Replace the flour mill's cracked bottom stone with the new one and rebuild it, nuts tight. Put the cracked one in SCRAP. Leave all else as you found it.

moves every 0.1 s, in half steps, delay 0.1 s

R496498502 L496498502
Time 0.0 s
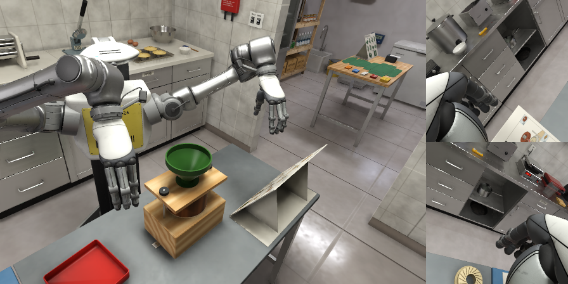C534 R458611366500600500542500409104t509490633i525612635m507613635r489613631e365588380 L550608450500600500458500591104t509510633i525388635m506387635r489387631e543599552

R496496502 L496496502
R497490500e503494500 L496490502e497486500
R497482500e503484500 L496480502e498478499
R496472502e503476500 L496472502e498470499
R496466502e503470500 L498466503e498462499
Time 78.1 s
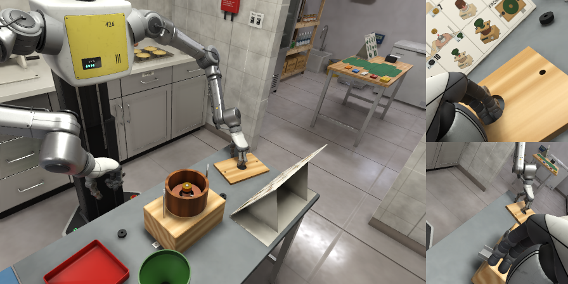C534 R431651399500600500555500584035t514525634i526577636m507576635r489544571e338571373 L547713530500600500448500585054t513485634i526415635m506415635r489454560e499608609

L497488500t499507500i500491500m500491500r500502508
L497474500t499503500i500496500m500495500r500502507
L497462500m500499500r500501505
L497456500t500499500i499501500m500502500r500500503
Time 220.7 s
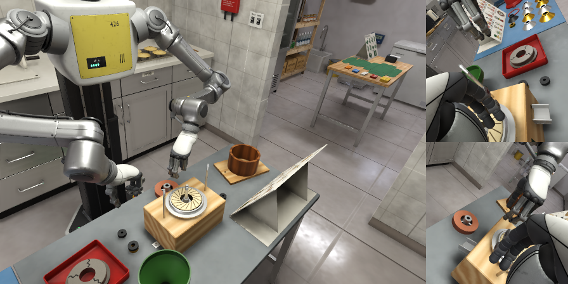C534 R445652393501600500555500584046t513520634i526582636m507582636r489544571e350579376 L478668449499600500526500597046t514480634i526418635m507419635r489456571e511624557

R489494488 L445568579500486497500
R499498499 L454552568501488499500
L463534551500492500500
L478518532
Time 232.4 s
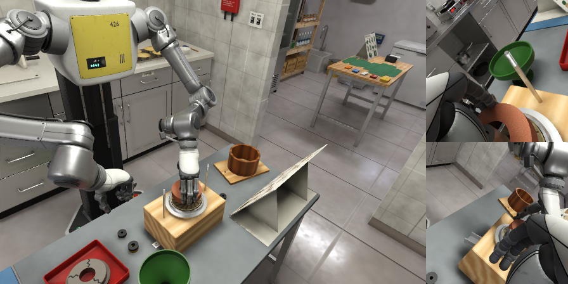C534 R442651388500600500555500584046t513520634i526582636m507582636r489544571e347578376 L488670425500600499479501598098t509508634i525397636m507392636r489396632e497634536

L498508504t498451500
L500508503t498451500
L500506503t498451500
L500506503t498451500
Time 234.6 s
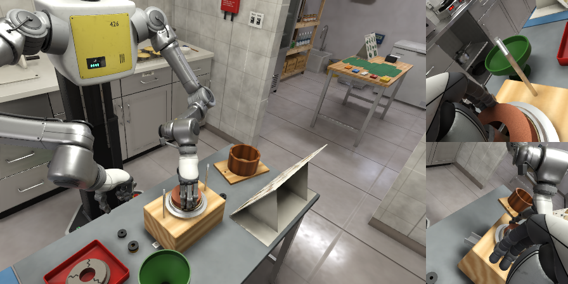C534 R442651388500600500555500584046t513520634i526582636m507582636r489544571e347578376 L488676425500600499479501598098t509508634i525397636m507392636r489396632e496636537

R511542517500504500500 Lt500500499i501500500m500499500r500499500
R519572526500508500500 L500502503i500499500
R524590535500512500500 L500500503t500500499m500499500r500499500
R523584533499510499500 L500484503t500501500i500499500m500499500r500499500
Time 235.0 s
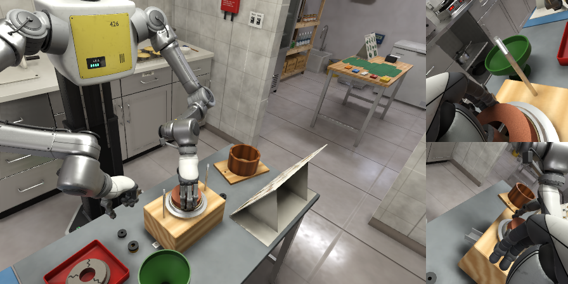C534 R445662391500600501558500582046t513520634i526582636m507582636r489544571e350583377 L488676425500600499479501598101t509510632i526395636m507390635r489395632e496636537

R516562526499506499500 L500466503t500502499i500498500m500498500r500497500
R507532516499504499500e515518505 L500454503t500504498i500496500m500496499r500496500
R501510507 L500450506i500495499m500495498r500495500
L509442513i500493497m500496498r500493498
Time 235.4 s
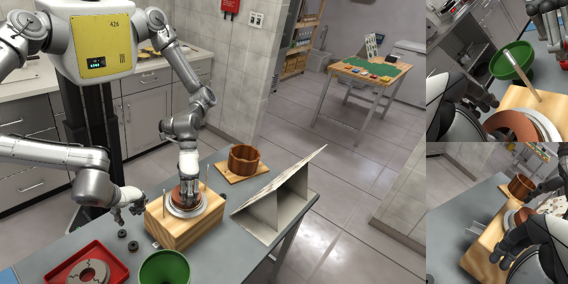C534 R448674395500600500562500579046t513520634i526582636m507582636r489544571e354592379 L488669425500600499479501598104t509513631i526391636m507387635r489391632e497634536

L522436523t500501500r500493498
L547444544t500500501i499495498
R501498504 L574458567
L592472584
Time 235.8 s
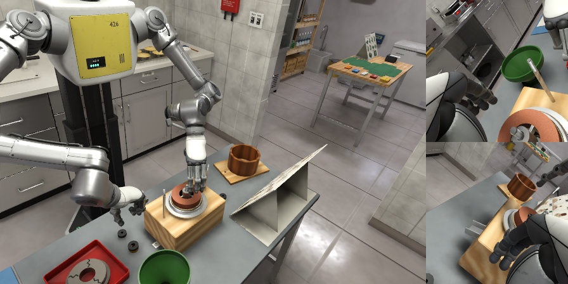C534 R448674395500600500562500579046t513520634i526582636m507582636r489544571e353591379 L495658431501600499479501598104t508515631i525384633m507384633r489383630e503630539

L596480588501500501500
L598488589
L598490589
L595490586
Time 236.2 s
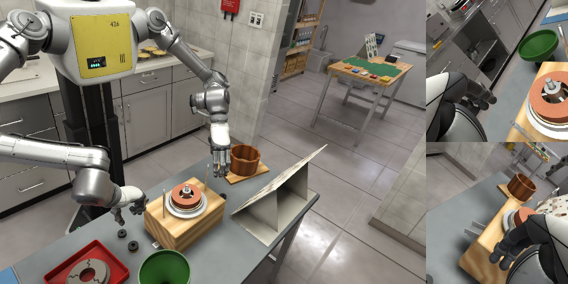C534 R448674396500600500562500579046t513520634i526582636m507582636r489544571e354591379 L516654449500600499479501598104t508514631i525384633m507384633r489383630e512623558

L589488581
L572488564
L549488547e516464537
L526492525
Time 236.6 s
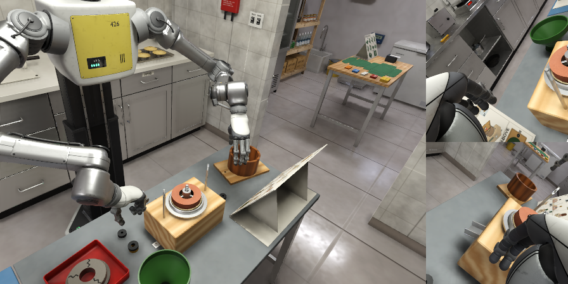C534 R448674396500600500562500579046t513520634i526582636m507582636r489544571e353591379 L533652464500600499479501598104t508514631i525384633m507384633r489383630e516614575

L508496509
hold
hold
hold
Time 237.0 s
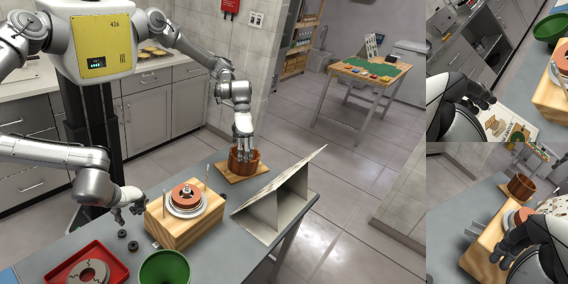C534 R448674396500600500562500579046t513520634i526582636m507582636r489544571e354591379 L535652466500600500479500598104t508514631i525384633m507384633r489383630e517611578

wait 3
L496496501
hold
L499498501
hold
hold
Lt500499500r499505501
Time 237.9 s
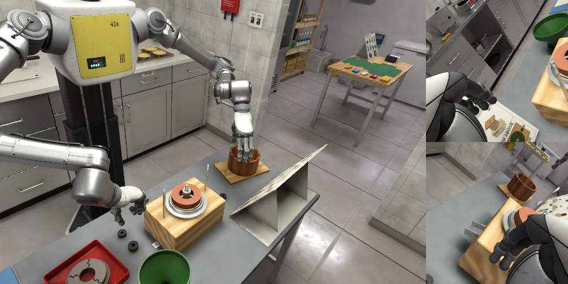C534 R448674396500600500562500579046t513520634i526582636m507582636r489544571e354591379 L535652466500600500479500598104t508514631i525384633m507384633r489383630e517611578

Lt500498501i501502501m500501501r498530499
Lt500497502i501503502m500502502r499565476
Lt500497502i501503502m500503502r501564449
Lr502536445
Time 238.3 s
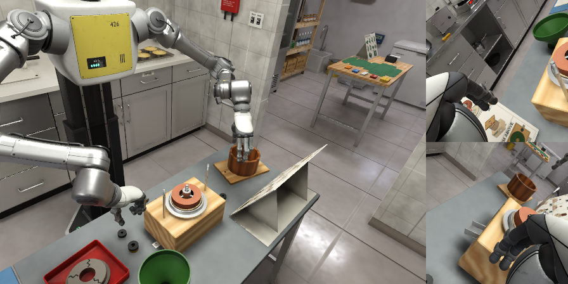C534 R448674396500600500562500579046t513520634i526582636m507582636r489544571e354591379 L535652466500600500479500598104t508512632i525385634m507385635r487437617e517611578

hold
Lr500499490
Lr500500498
R499506501t500503500i500497500m500497500
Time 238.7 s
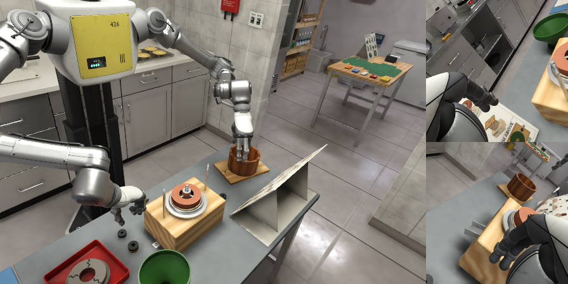C534 R448674396500600500562500579046t513520634i526582636m507582636r489544571e354591379 L535652466500600500479500598104t509510633i526387635m507387635r489456572e517611578

R499524501t500507499i500496499m500496499
R499548501t500501500i500499500m500499500
R499574501t500499500i500499500m500499500
R499590501t500498500i500501500
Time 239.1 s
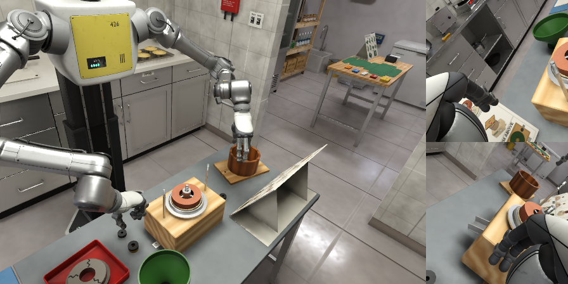C534 R448681395500600500562500579040t514523634i526579635m507579635r489544571e355595380 L535651466500600500479500598104t509510633i526387635m507387635r489457572e517611578

R499596501
R499586501e530548524
R499564501m500501500
R497540503
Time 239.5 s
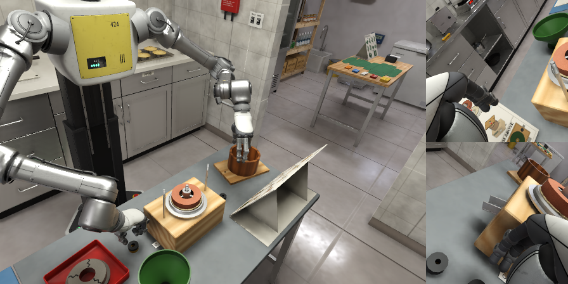C534 R448700395500600501562500579041t514522634i526580635m507579635r489544571e360606385 L535652466500600500479500598104t509510633i526387635m507387635r489457572e517611578

hold
R499502501
hold
hold
R499510499
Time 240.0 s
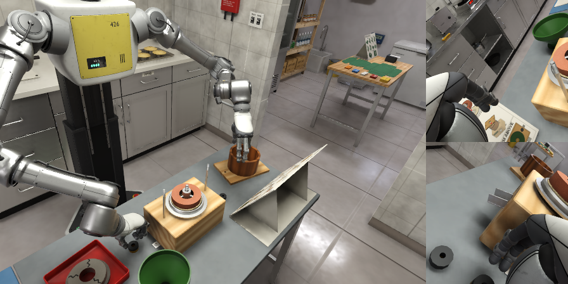C534 R448704396500600500562500579041t514522634i526580635m507580635r489544571e361609387 L535651466500600500479500598104t509510633i526387635m507387635r489457572e517611578

R500522497
R499526499
R499524499
R499516501
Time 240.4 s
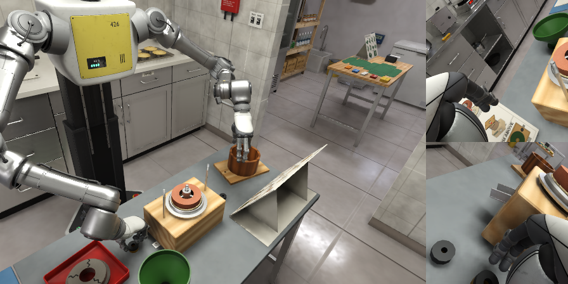C534 R448708395500600500562500579041t514522634i526580635m507580635r489544571e363611388 L535652466500600500479500598104t509510633i526387635m507387635r489457572e517611578

hold
hold
hold
hold
R497498500
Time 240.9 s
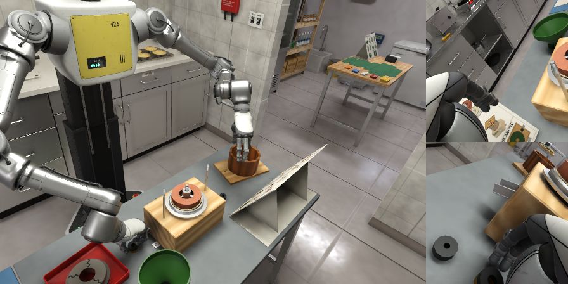C534 R448710395500600500562500579041t514522634i526580635m507580635r489544571e363613389 L535652466500600500479500598104t509510633i526387635m507387635r489457572e517611578

hold
R497498500
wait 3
Rt500503500i500497500m500497500
Rt501504500i500496500m500495500
Rt501504500i500496500m500495500
Rt501504500i500496500m500495500
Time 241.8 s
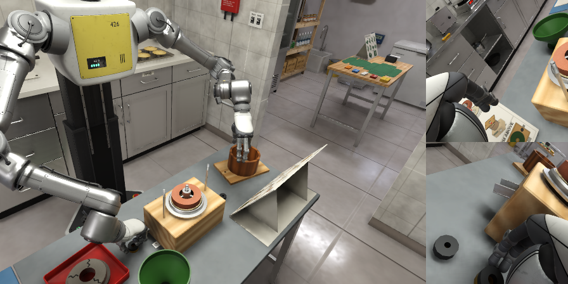C534 R448710395500600500562500579037t514524634i526577635m507577635r489544571e363613389 L535652466500600500479500598104t509510633i526387635m507387635r489457572e517611578

Ri500496500m500495500
Rt500503500i500496500m500495500
Rt500501500i499500500m500499500
Rt501507498i500498499m500498498r500500499
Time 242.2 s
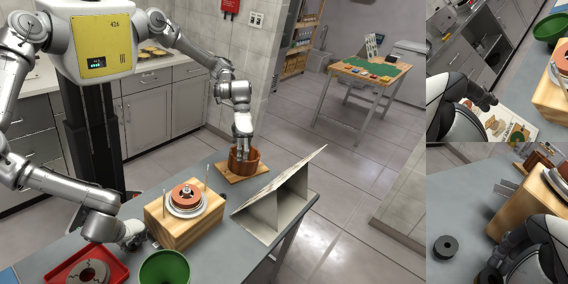C534 R448710395500600500562500579030t515526634i526573635m507572636r489544571e363613389 L535652466500600500479500598104t509510633i526387635m507387635r489457572e517611578

Rt501514497i499495499m500495498r500500497
R499494501t501517496i499492498m500492497
R499470501t501516496r500500497
R499444501500502500500t501516496i499491498m500491497r500500497
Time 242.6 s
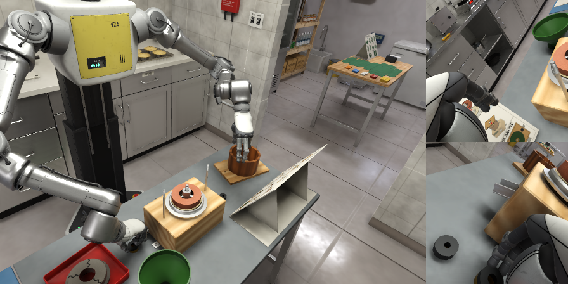C534 R448710395500600500562500579028t515529634i525573635m507572635r489544569e363612389 L535652466500600500479500598104t509510633i526387635m507387635r489457572e517611578

R498418507500506500500t501516496r500500497e480452472
R500400514500510500500t501516496r500501497
R503386530500516500500t501516496r500501497
R510380548501520499500t501516496r500501497
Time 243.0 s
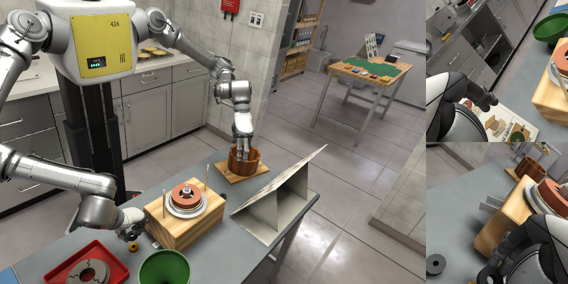C534 R448694396500600499565500576027t515529634i525572635m507571635r489544565e357603383 L535651466500600500479500598104t509510633i526387635m507387635r489457572e517611578

R521382566501524499500t501516496r500501497
R532390577503526500500t501516496
R548400584501528501500t501516496r500501498
R565412581500528500500t501516496r500501499
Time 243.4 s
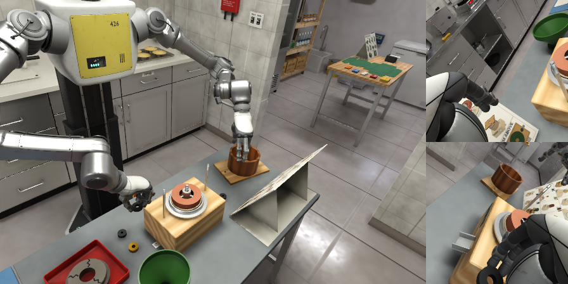C534 R452670408500600499577500564027t515529634i525572635m507571635r489546561e352593380 L535651466500600500479500598104t509510633i526387635m507387635r489457572e517611578

R587424575501526499500t501516496
R601438561501526499500t501516496
R613460539501524499500t501514496i499493498m500493498
R615480521500520497500t499506499i500496500m500496500
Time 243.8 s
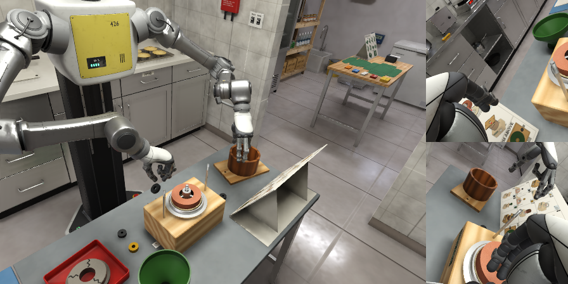C534 R470654423499600500588501548008t517541631i525565634m507564633r489546560e366596381 L535652466500600500479500598104t509510633i526387635m507387635r489457572e517611577

R588506506499514499500t498488504i501505502m500504503r500497511
R541514500t498490504i501503502m500502503
R507510499t499495503i501499501m500499502
R493502498500500497500t500502501m500496500
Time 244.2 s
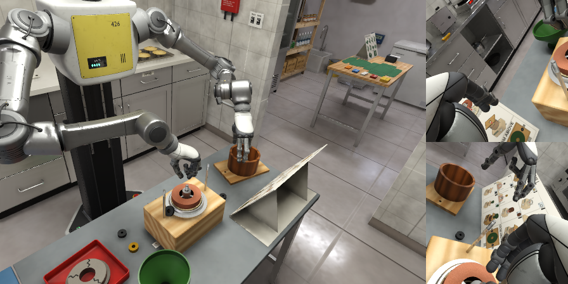C534 R488654426499600500592501539014t516536633i525567635m507565635r489543569e382600386 L535652466500600500479500598104t509510633i526387635m507387635r489457572e517611577

R494500500t501504500i500496500m500495500
Rt501505500i500496500m500495500
Ri500496500m500495500
Rt501503500i500495500m500496500
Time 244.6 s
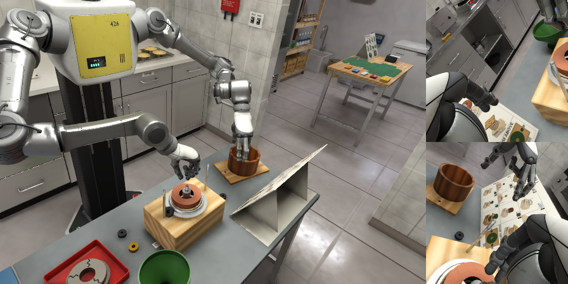C534 R488654425500600500592500538005t517540634i526562635m507559635r489543571e382601386 L535651466500600500479500598104t509510633i526387635m507387635r489457572e517611578

R496498498500502500500t500498500i500501500m500504500
R488502490508514503500t499494500i500506500m500509500
R478508477518530505500t498491500i500510500m500512500
R473510465527548505500t498490500i500511500m500511500
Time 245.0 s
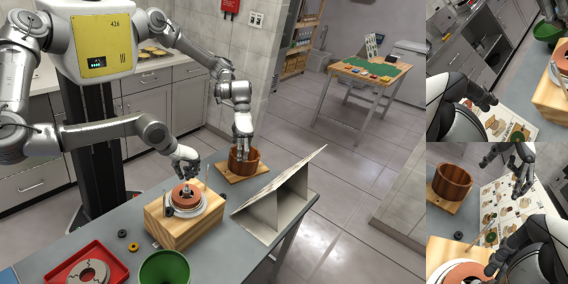C534 R487654425499600502594500535005t517540634i526561635m507561635r489543571e381601386 L535652466500600500479500598104t509510633i526387635m507387635r489457572e517611578

R470510462532562505500t498489500i500511500m500511500
R470510462537566501500t498489500i500511500m500511500
R470510465538566497500t499491500i500508500m500509500
R469512466537568493500m500505500
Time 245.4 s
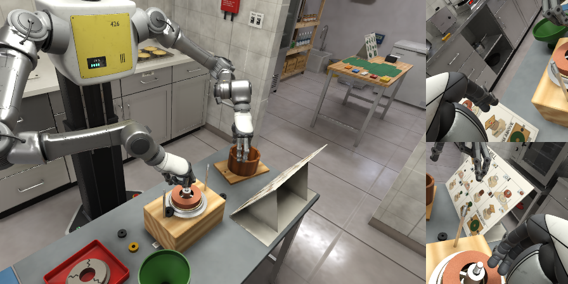C534 R482657418502597525600500495033t515527634i526575635m507575635r489543571e369610388 L535652466500600500479500598104t509510633i526387635m507387635r489457572e517611578

R468516469536568488500
R470528474533568483500
R472542479530566480500
R482554490519546485500
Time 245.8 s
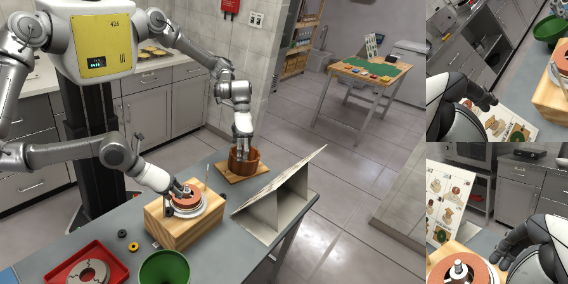C534 R477660412526586544585500448043t514521634i526580635m507580635r489543571e353626399 L535652466500600500479500598104t509510633i526387635m507387635r489457572e517611578

R493560498
R501554501500504497500
R500542503
R499522501
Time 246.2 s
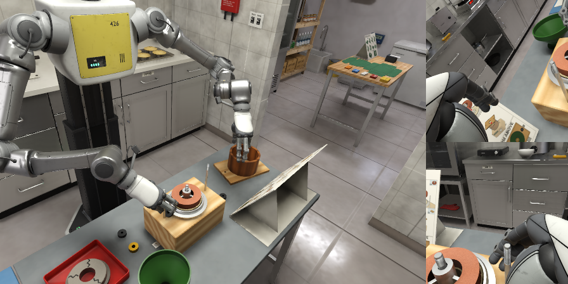C534 R475671410541580544573501432043t514521634i526580635m507580635r489543571e347638412 L535652466500600500479500598104t509510633i526387635m507387635r489457572e517611577

hold
hold
hold
R497510500499500501500m500499500
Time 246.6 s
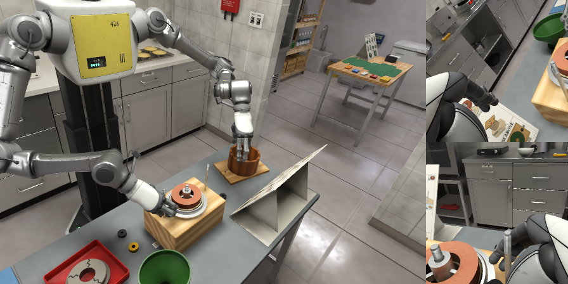C534 R475674410541580544573500432043t514521634i526580635m507580635r489543571e347639413 L535651466500600500479500598104t509510633i526387635m507387635r489457572e517611577

R496522498497500503500
R496526498
R497522500t500501500
R497520500
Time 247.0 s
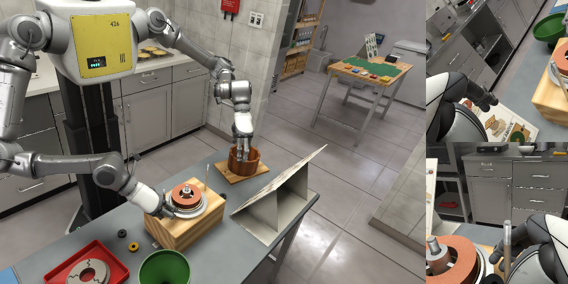C534 R475678410540581543573500432042t514521634i526580635m507579635r489543571e347640414 L535652466500600500479500598104t509510633i526387635m507387635r489457572e517611577

R499516501
R499508501
hold
hold
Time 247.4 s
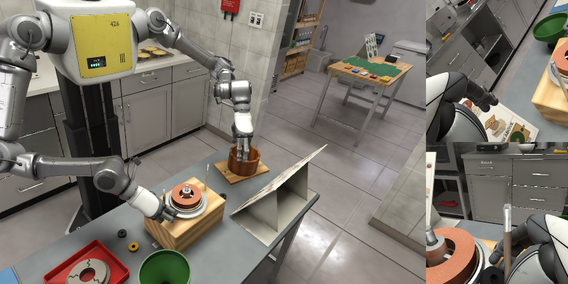C534 R475681410540581543573500432042t514522634i526580635m507579635r489543571e348641416 L535652466500600500479500598104t509510633i526387635m507387635r489457572e517611577

Rt500502500i500499500m500498500
Rt501505500i500496500m500495500
Rm500495500
Rt501504500i500496500m500495500
Rt501504500i500496500m500495500
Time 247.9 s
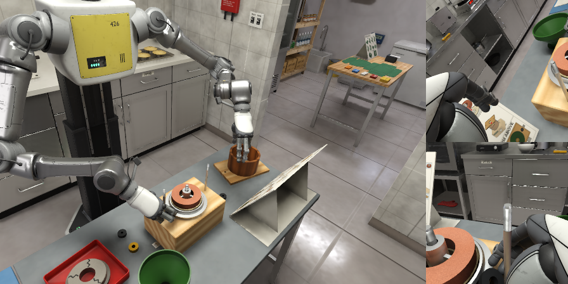C534 R475681410540581543573500432033t515526634i526576635m507575635r489543571e348641416 L535652466500600500479500598104t509510633i526387635m507387635r489457572e517611577

Rt500499500i500496500m500499500
Ri500496500
Ri500496500m500501499
Ri500495500
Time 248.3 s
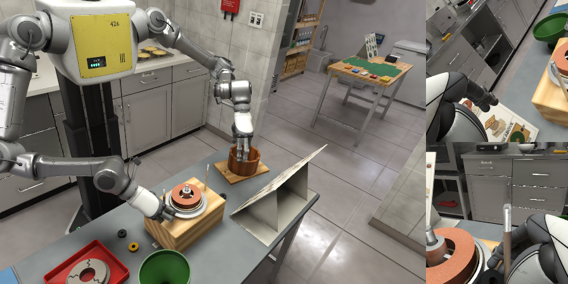C534 R475681410540581543573500432032t514525634i526572635m507574636r489543571e348641416 L535652466500600500479500598104t509510633i526387635m507387635r489457572e517611577

Rt500504500i500499500m500498500
Rt501512498i499497499m500494499r500500498
Rt501512498r500500497
Rt501511497i499496498r500500497
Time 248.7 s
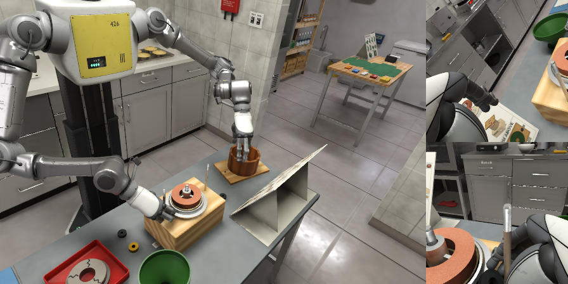C534 R475681410540581543573500432029t515527634i526571635m507573635r489544570e348641416 L535652466500600500479500598104t509510633i526387635m507387635r489457572e517611577

Rt501512497i499494498m500494498r500500497
Rt501514496i499493498m500493497r500500497
Rt501514497r500500497
Rt501514497i499492499m499492498r500501497
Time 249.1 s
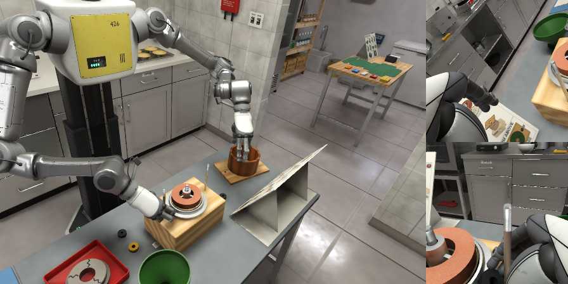C534 R475681410540581543573500432028t515528634i526570635m507572635r489544566e348641416 L535652466500600500479500598104t509510633i526387635m507387635r489457572e517611577

Rt501514497r500501497
R499492501t501515497i499493498r500501497
R499484501t501515496r500501497
R500470503t501514496m500492497
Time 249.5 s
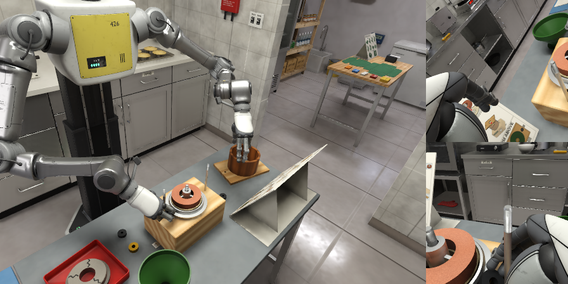C534 R475681410540581543573500432027t515528634i526569635m506572636r489545562e348641416 L535652466500600500479500598104t509510633i526387635m507387635r489457572e517611577

R501460504t500514496r500501499
R501456504t500514497r500501499
R499458501t500514497e504484477
R497456500t500514497
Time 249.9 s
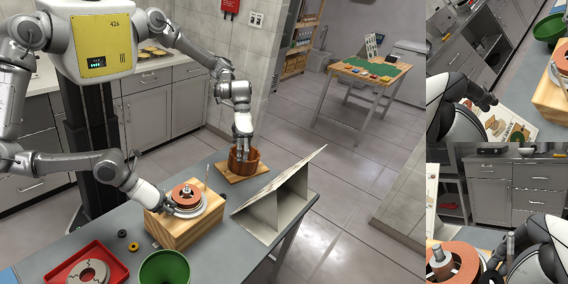C534 R476673411540581543573500432027t515528634i526569635m506572635r489546560e348639414 L535652466500600500479500598104t509510633i526387635m507387635r489457572e517611577

R499452501t500514496
R499452501t500515496
R500456503497498503500t500516496
R510460510484486512500t500518495i499493498m500491496
